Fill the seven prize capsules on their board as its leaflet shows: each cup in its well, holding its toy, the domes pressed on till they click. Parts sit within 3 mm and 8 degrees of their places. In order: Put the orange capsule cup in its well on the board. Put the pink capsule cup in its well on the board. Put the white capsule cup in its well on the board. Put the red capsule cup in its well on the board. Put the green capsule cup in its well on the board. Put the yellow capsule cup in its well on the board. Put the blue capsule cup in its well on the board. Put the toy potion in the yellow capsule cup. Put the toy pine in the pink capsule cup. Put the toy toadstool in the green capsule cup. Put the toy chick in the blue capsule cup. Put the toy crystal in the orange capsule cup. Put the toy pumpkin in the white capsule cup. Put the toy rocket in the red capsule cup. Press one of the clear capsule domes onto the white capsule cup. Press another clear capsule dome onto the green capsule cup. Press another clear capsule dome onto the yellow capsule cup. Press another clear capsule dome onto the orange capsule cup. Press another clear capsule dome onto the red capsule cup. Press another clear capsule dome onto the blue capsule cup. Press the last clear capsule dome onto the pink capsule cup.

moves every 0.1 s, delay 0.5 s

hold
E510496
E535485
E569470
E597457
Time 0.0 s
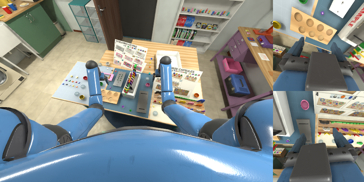C561 R551676378500600500600500504094e553641301 L422680371500600500600500504094e438641295 E498562

E610452
E603455
E577467
hold
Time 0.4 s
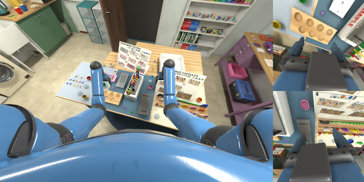C560 R558677375500600500600500499094e556641299 L428680374500600500600500499094e440642298 E501561

hold
hold
hold
hold
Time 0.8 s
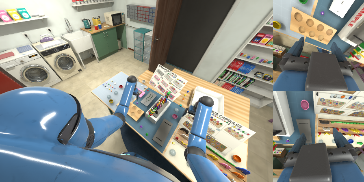C548 R614679331500600500588500453094e577643264 L499683390500600500588500453094e474644317 E528548

hold
hold
E495500
E476500
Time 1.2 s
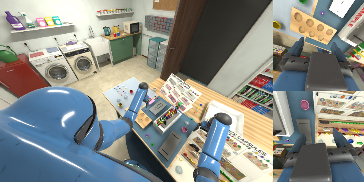C546 R623680318500600500583500444094e580644255 L515683389500600500583500444094e483645318 E534546

E448502
E415503
E386504
E364505
E352506
E350506
E359506
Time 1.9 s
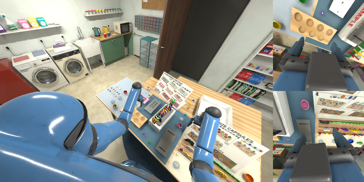C546 R611680333500600500589500455094e576644265 L495683389500600500589500455094e472645315 E527546

E378505
E406504
E441502
hold
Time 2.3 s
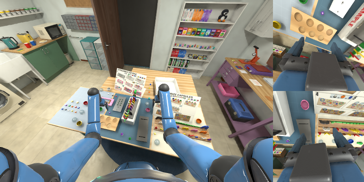C547 R540679378500600500599500512094e548643302 L411683361500600500599500512094e433644286 E493547

hold
hold
hold
hold
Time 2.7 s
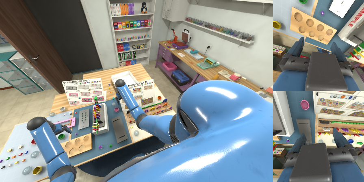C548 R465679379500600500580500559094e510643317 L362683300500600500580500559094e418644247 E464549

hold
R511497508503503502500
R523494517506507505496
R534492523506510505500
R540491526505511503493
R543490528504512502500 L501499500
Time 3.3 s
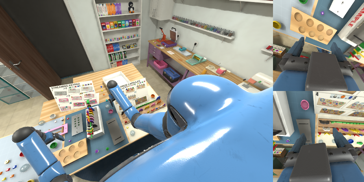C548 R456679376500600500576500565094e504643318 L358683291500600500576500565094e417644241 E460549

R544490529503512502497
R544490529503512501500
R545490529502512500497
R546489529502512500500
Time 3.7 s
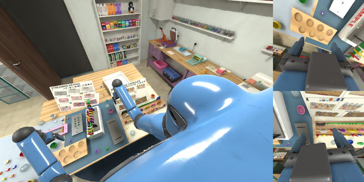C548 R465677383495600507582500557090e510645317 L358683291500600500576500565094e418644241 E460549

R546489529501512500497
R545490528500512500500
R545490528500512499500
R546490528499511499500
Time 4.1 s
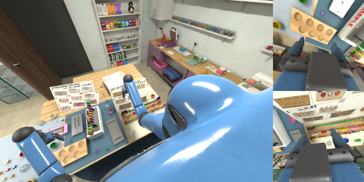C548 R483673395494599513591500541084e517645321 L358683291500600500576500565094e417644241 E460549

R545490528498510499496
R545490527496510499500
R545489526494510500500
R545489526492510500500
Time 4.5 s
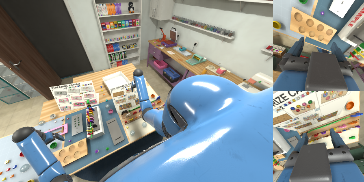C548 R501668407495599515596501526078e523642329 L358683291500600500576500565094e417644241 E460549

R545490526491509499500
R542490525495508499500
R538490523499507500500
R532492520500506500500
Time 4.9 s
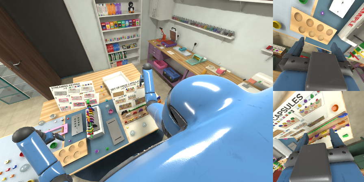C548 R524664421499599511600500508074e530635340 L358683291500600500576500565094e417644241 E460549

R525493515501504500500
R514496508501502500500
hold
hold
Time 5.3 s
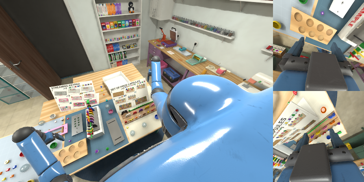C548 R543660432500600500600500494074e538619354 L358683291500600500576500565094e417644241 E460549

hold
hold
R500499500 L500489500502500502500
L499476500504500505500
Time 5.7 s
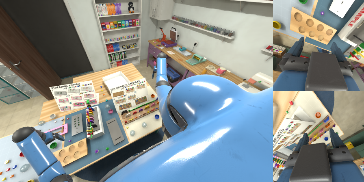C548 R554657439499600500599501487074e544609361 L358683291500600500576500565094e417644241 E460549

L498467501507500508500
L498461502509500511500
L497456503511500513500
L497453503511500513500
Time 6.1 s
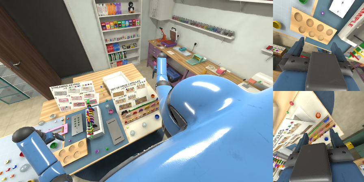C548 R554657439500600500599500487074e544609360 L358683291500600500576500565094e417644241 E460549

L497452502511500513500
L496450503511500513500
L496449503511500513500
L497449503511500513500
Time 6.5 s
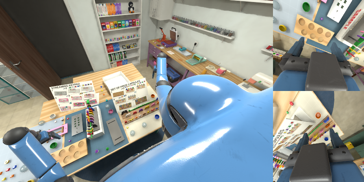C548 R554657439500600500599500487074e544609360 L357669292488599510576503565094e419646239 E460549

L497450502510500512500
L497454502509500510500
L498464501507500508500
L499475501505500506500
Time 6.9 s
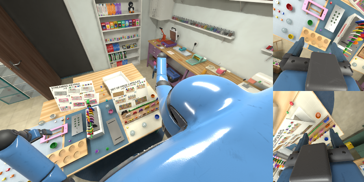C548 R554657439500600500599500487074e544609361 L356648293469591526575507566094e420646238 E460549

L499487501
hold
hold
L500500499
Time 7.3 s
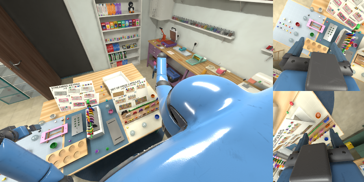C548 R554657439500600500599500487074e544609361 L355626294453579539574510567094e418644241 E460549

hold
hold
R500501500 L500501500
R500504500e500505500 L500504500e501505500
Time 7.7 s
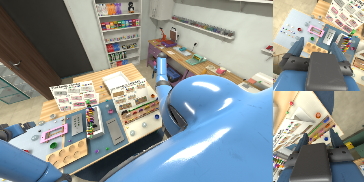C548 R554657439500600500599500487074e544609360 L354619295449575543573511567094e416643242 E460549

R500509500e500510500 L501509500e500510500
R500514499e500515500 L501513500e500515500
R500517500e500518500 L500517500e500518500
R500521500e500521500 L499522500e501521499
R500525500e500522500 L500525500e503524497
R500524500e500522500 L500524500e503523498
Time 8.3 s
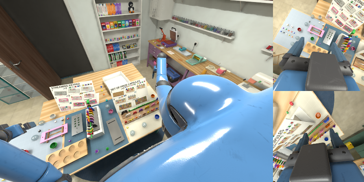C548 R554657439500600500599500487074e544609361 L354620294449575543573511567094e416643242 E460549

R500522500e500521500 L500522499e502522499
R501520500e500521500 L500520499e501521499
R500520499e500521500 L500520500e501521499
R500519499e500520500 L500519500e500520500
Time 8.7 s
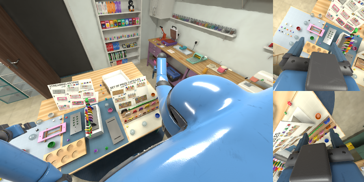C548 R554658439500600500599500487074e544609360 L354620294449575543573511567094e417644242 E460549

R500518500e500520500 L500518500e500519500
R500519500e500519500 L500519500e500520500
R500519500e500520500 L500519500e500520500
R500520500e500520500 L500520500e501521499
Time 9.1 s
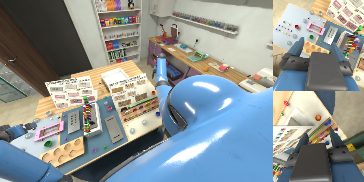C548 R554659439500600500599500487074e544609360 L354621294449575543573511567094e418644241 E460549

R500519500e500520500 L500519499e501520499
R500518500e500520500 L500519499e500520500
R500519500e500521500 L500519500e500521500
R500520500e500521500 L500520500e500521500
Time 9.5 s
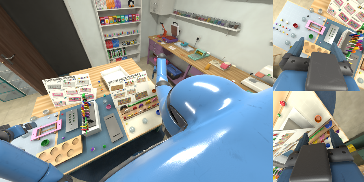C548 R554659439500600500599500487074e544610360 L354621294449575543573511567094e418644241 E460549

R500520500e500521500 L500520500e501521500
R500520500e500521500 L501520500e500521500
R501520499e500521500 L501520500e500521500
R501520499e500521500 L500520499e500521499
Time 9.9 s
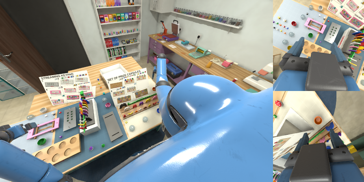C548 R554659439500600500599500487074e544609360 L354621294449575543573511567094e418644241 E460549

R500520500e500520500 L500519499e500520500
R500520500e499520500 L500520500e500520500
R500519500e500520500 L500519500e500520500
R500517500e500520500 L500518500e499519501
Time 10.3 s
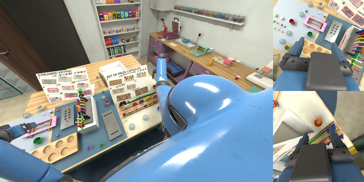C548 R554659439500600500599500487074e544609360 L354621294449575543573511567094e418644241 E460549

R500514500e500519501 L500514500e497518503
R500509500e500514500 L500509500e497513502
R500504500e500507500 L500504500e499506501
hold
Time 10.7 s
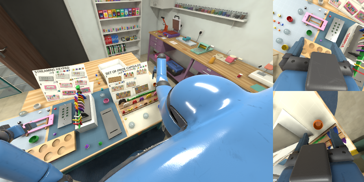C548 R554659439500600500599500487074e544610360 L354621294449575543573511567094e417645241 E460549

hold
R500502499500500500496
R500509499
R499516499500500499492
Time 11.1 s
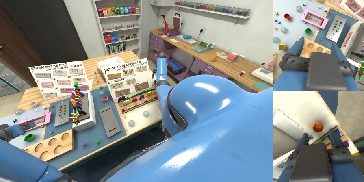C548 R554657439500600500599500487074e544609360 L354619294449575543573511567094e416643242 E460549

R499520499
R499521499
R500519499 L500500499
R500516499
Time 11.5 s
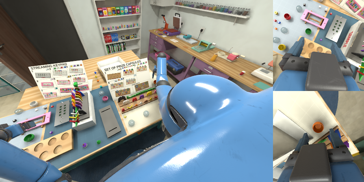C548 R554657439500600500599500487074e544609361 L354619295449575543573511567094e416643242 E460549

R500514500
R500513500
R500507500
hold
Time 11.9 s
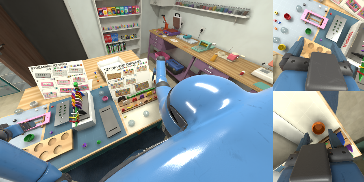C548 R554665439501600500599499487066e544611359 L354619295449575543573511567094e416643242 E460549

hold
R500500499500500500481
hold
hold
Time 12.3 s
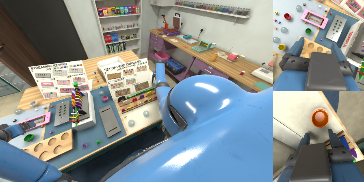C548 R554672439500600500599500487066e544611359 L354619294449575543573511567094e416643242 E460549

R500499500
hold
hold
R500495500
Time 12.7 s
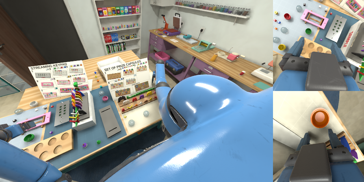C548 R554672439501600500599499487066e544611359 L354619294449575543573511567094e416643242 E460549

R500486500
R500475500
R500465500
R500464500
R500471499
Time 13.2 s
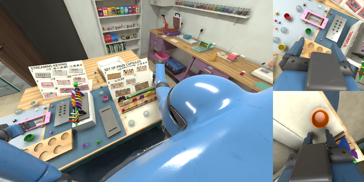C548 R554672439501600500599499487047e544612359 L354619294449575543573511567094e416643242 E460549

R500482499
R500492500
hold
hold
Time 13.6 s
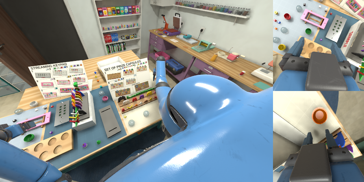C548 R554662439501600500599499487047e544611359 L354619294449575543573511567094e416643242 E460549

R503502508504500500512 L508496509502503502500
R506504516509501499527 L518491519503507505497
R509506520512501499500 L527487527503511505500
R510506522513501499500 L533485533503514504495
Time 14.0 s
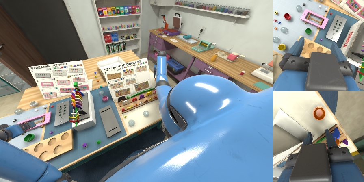C548 R554653439501600500599499487047e544609360 L354619294449575543573511567094e416643242 E460549

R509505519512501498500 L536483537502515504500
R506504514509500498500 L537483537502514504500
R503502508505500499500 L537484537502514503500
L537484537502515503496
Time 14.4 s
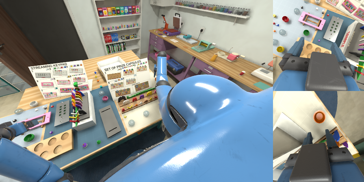C548 R554654441501600504599500487047e544610360 L357618297449573546575512565094e419644243 E460549

L537484537501515503500
L538483536501514503500
L538483536500514502500
L538484536500514502495
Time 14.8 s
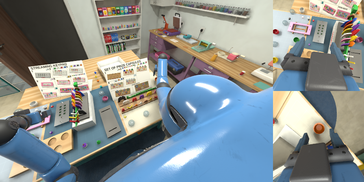C548 R558657450503597523599500486074e545612358 L373611314456567559587516547089e422642250 E460549

L537485536499514501500
L537487536498513501500
L537494537496513500500
L536503537493512499496
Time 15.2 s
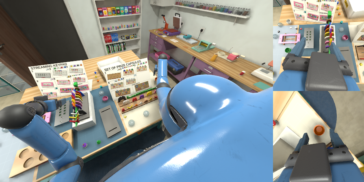C548 R558657451504597524599500486074e545612358 L390604330467564569594519528085e426638260 E460549

L531515535489511499500
L525526532486509498500
L517534526484507497500
R500499500 L511538520483506497500
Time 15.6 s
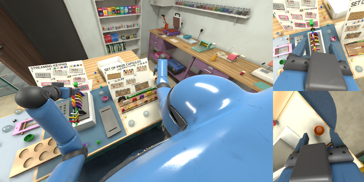C548 R558657451504597524599500486074e545612358 L406597347480565573597522507080e430631271 E460549

L507540515483505496500
L505539513483504496497
L505540514485504497500
L505541515488505498497
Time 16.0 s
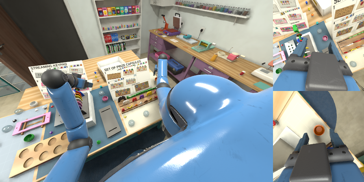C548 R558657451504597524599500486074e545612358 L420603362493577564597519488076e435623280 E460549

L505544517492505499497
L505546518495505499500
L504548517496505499500
L503546514496504499500
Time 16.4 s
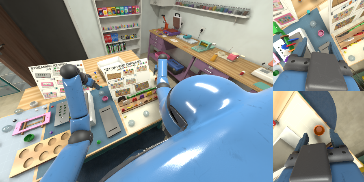C548 R558657451504597524599500486074e545612358 L424618370501589545597511477076e436617285 E460549

L502537509497503500500
L500526504499502500500
L499513501
hold
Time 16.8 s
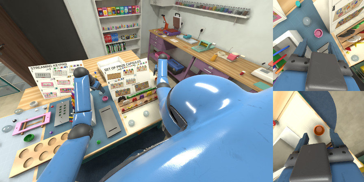C548 R558657451504597524599500486074e545612358 L427637377506595529595503468073e437612288 E460549

L499500499500500500500
hold
L500500500
R500501500500500500495
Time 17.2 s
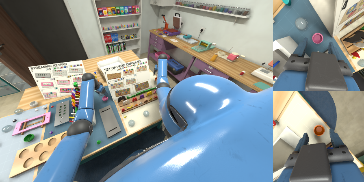C548 R558657451504597524599500486074e545612358 L428656382509597523593500462073e437608291 E460549

R500508499
R500516498500500501492
R501519498
R501519499
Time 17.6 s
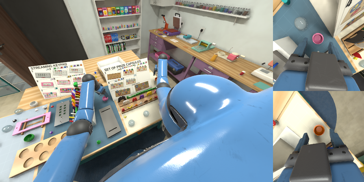C548 R558657451504597524599500486074e545612359 L428657383509597523593500462073e437608291 E460549

R500518500
R499516499
R500514499
R500512500
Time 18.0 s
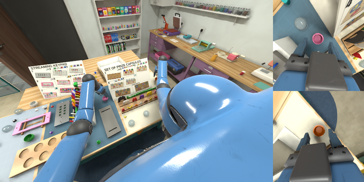C548 R559661451503597524599501486066e545613358 L428657383509597523593500462073e437608291 E460549

R500506500
hold
hold
R500500500500500500481
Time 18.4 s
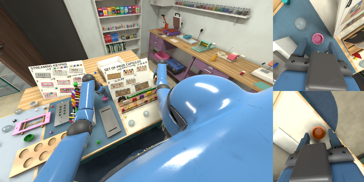C548 R559669450503597524599501486066e545614357 L428657383509597523593500462073e437608291 E460549

hold
hold
hold
R500498499
R500489499
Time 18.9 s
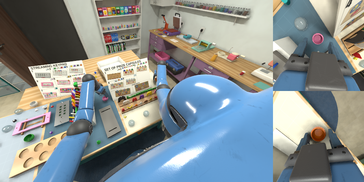C548 R559672450503597524599501486066e545615357 L428657383509597523593500462073e437608291 E460549

R500479500
R500467500
R500460500
R500464500
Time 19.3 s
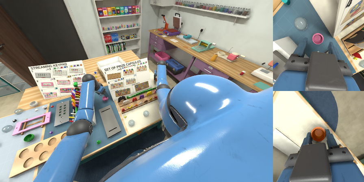C548 R559672451503597524599501486050e545614357 L428657383509597523593500462073e437608291 E460549

R500475499
R500487500
hold
hold
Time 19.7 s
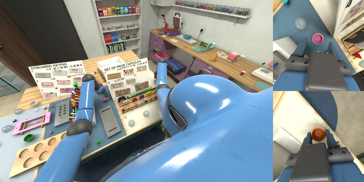C548 R559666450503597524599501486049e545614357 L428657383509597523593500462073e437608291 E460549

R500500499
hold
L500501500500500500496
L500508500
